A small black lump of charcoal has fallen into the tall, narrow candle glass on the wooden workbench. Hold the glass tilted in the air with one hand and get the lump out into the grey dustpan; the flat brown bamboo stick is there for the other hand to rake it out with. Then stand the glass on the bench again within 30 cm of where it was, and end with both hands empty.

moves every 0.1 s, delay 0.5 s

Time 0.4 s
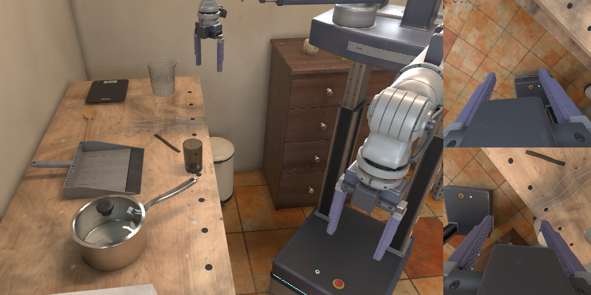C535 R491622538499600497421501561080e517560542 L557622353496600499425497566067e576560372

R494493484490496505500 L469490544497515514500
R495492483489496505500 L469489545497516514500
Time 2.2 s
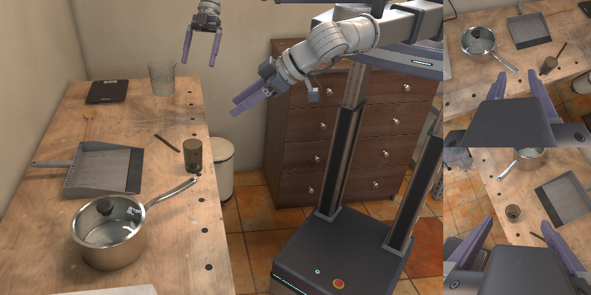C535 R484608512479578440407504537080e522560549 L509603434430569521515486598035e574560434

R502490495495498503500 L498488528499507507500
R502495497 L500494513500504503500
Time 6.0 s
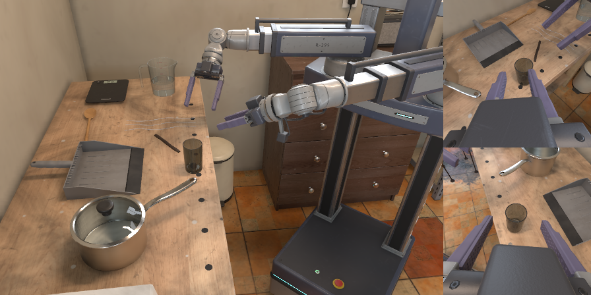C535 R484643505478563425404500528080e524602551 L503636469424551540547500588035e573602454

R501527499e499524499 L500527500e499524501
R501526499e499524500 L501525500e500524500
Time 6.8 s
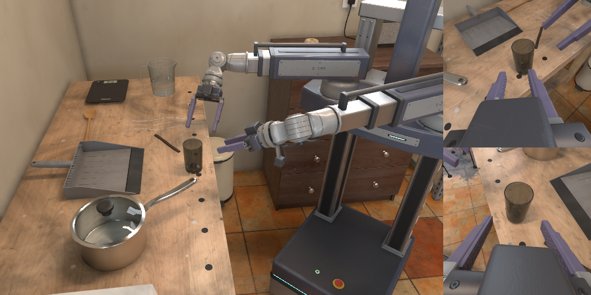C535 R485663505478563425404500528080e524622551 L503656470424551540547500588035e573622454

R501521499e500524502 L500521499e501524499
R501517500e500521502 L500517499e501521499
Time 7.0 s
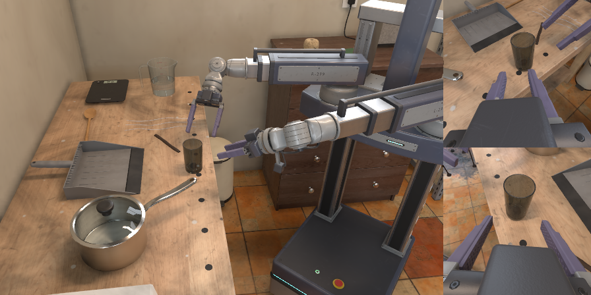C535 R484668505478563425404500528080e523627551 L503661469424551540547500588035e573627454

R501512500e500514501 L501512499e501514500
R500507500e499508500 L501507500e500508500
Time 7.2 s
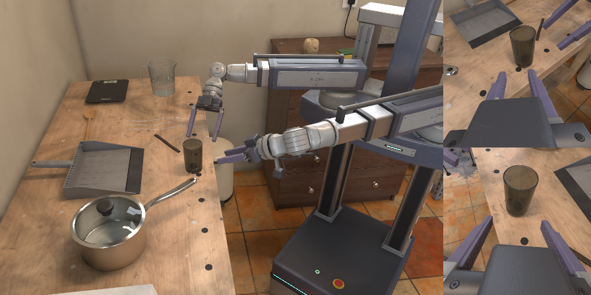C535 R485673505478563425404500528080e524632551 L503666469424551540547500588035e573632454

hold
hold
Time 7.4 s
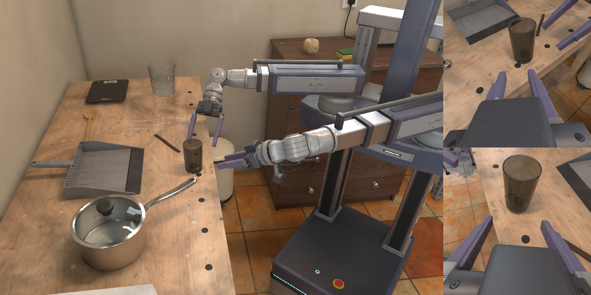C535 R484678505478562425404500528080e524637551 L503670470424550541547500588035e573637454

hold
hold
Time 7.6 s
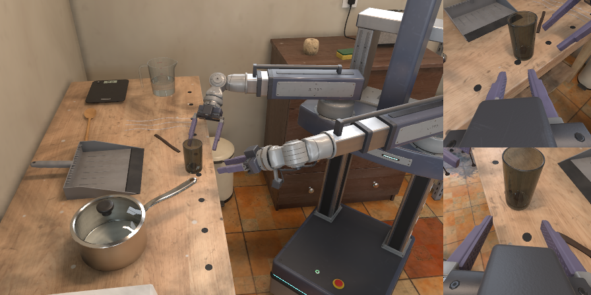C535 R485681505477561424404500528080e524642551 L503673469423550541547500588035e574642453

R498499489
R494499478
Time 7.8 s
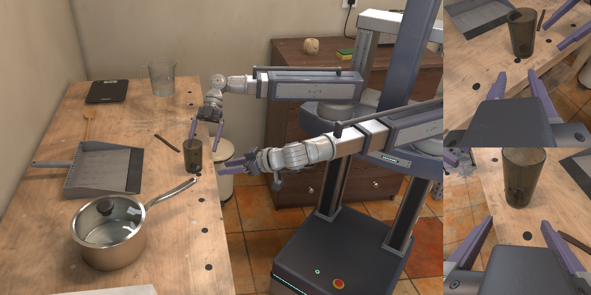C535 R484683505477561424404500528080e524644551 L503675469423550541547500588035e574644454

R491499469
R491499467
R491499466
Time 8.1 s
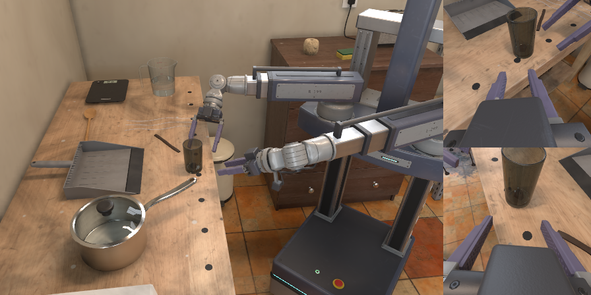C535 R484683505477561424404500528080e524644551 L503675469423550541547500588035e574644454

R491499467 L501499499
R493499474
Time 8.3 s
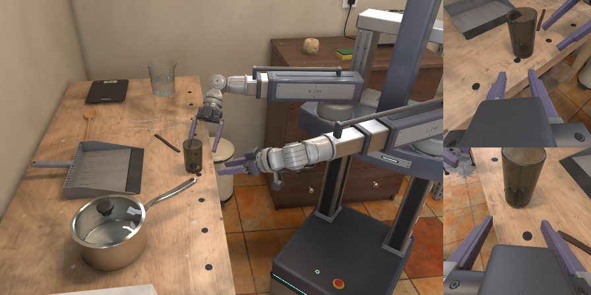C535 R484683504477561424404500528080e523644550 L503675470423550541547500588035e574644454

R495499482
R498498491
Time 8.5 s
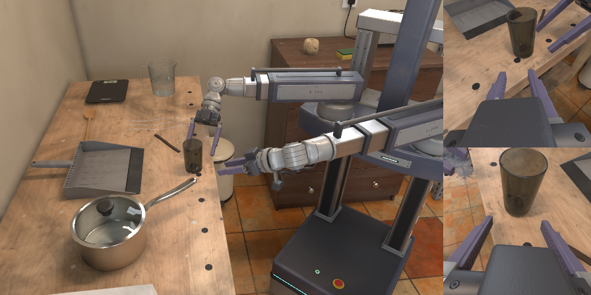C535 R482683498477561424404500528080e522644546 L503675469423550541547500588035e574644454

hold
hold
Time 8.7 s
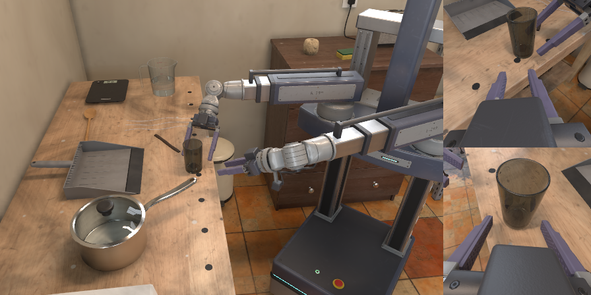C535 R481683493478562424404500528080e520644541 L503675469423550541547500588035e574644454

R501499500500500500460
R500499500500500500460
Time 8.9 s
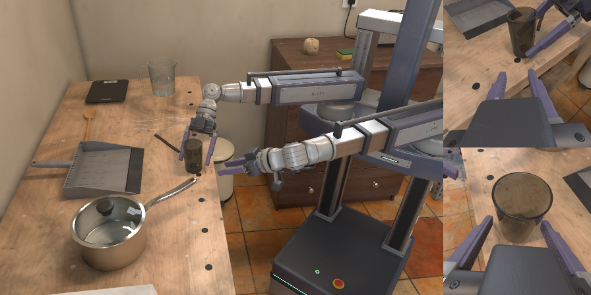C535 R479683485478562425404500528080e518644536 L503675469423550541547500588035e574644454

R500499500500500500460
R500499500500500500460
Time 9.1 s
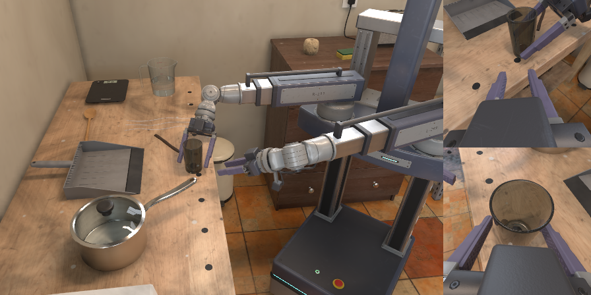C535 R478683484477562425404500528080e517644534 L503675469423550541547500588035e574644454

R501499500500500500460
R501499500500500500460
R501499500500500500490
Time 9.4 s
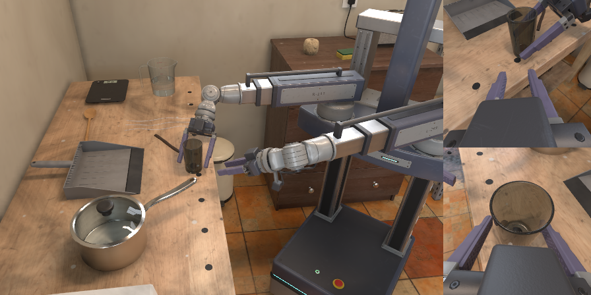C535 R478683483477561424404500528080e517644534 L503675469423550541547500588035e574644453

R501499499500500500490
R501499499500500500490
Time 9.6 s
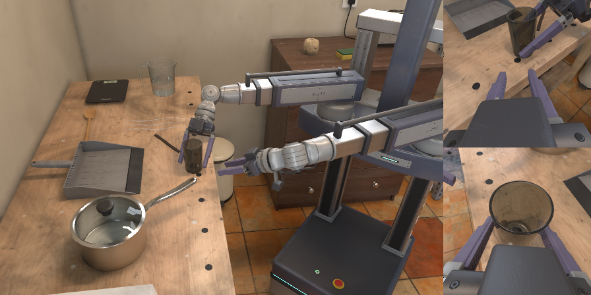C535 R478683483477561424404500528072e517644534 L503675469423550541547500588035e574644453

hold
hold
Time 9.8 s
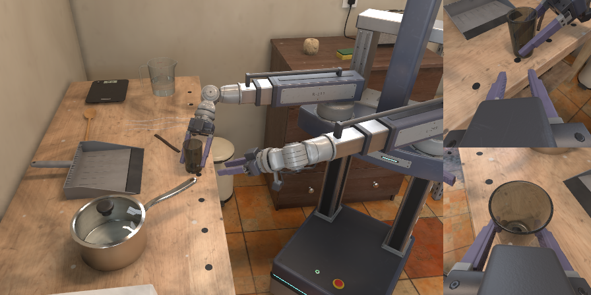C535 R478683483477561424404500528060e517644534 L503675469423550541547500588035e574644453

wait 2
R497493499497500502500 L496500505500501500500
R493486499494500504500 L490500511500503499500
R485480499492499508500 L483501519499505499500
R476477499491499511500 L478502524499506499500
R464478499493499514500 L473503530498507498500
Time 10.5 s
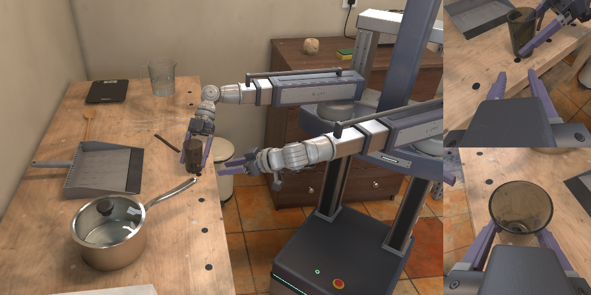C535 R478683483477561424404500529059e517644534 L503675469423550541547500588035e574644454

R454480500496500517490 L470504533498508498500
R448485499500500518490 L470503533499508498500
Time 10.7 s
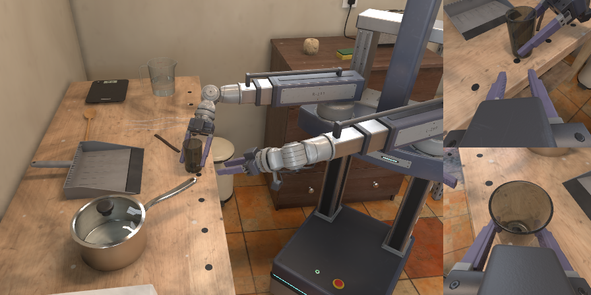C535 R477681483477559423404499528059e517644535 L502675471424550541548500588035e573644454

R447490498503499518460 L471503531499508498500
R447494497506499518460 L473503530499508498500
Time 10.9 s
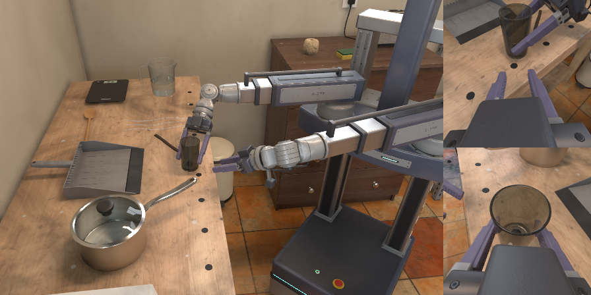C535 R475679483475555420404497528060e516644536 L499676473425550543550500587035e569644455

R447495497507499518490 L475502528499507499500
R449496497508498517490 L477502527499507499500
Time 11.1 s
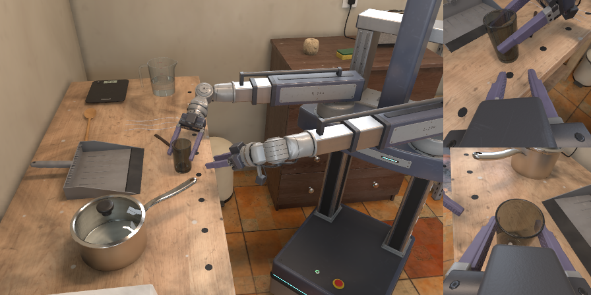C535 R466674483470547417405487528063e512644537 L492677481429552547555500583035e563644458

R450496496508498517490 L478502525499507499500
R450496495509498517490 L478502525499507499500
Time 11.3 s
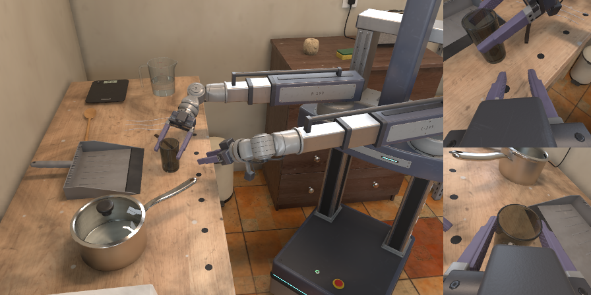C535 R456671483464543417407476527065e505644537 L486678487432553550560500580035e555644462

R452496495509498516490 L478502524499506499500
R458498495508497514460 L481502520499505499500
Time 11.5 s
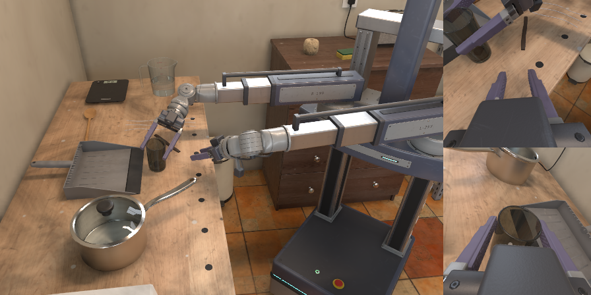C535 R445671482460542419410463525068e497644536 L480679493436555553564500577035e547644465

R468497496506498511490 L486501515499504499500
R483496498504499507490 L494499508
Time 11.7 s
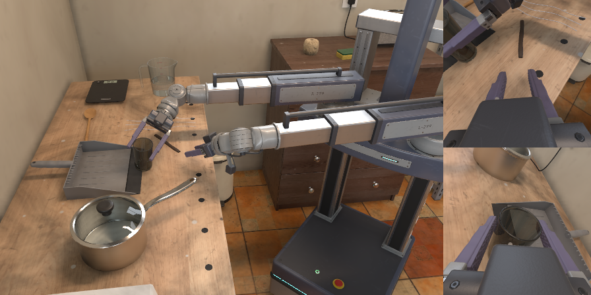C535 R437670482457541420414455523068e489644535 L477679497438556555566500575035e540644468

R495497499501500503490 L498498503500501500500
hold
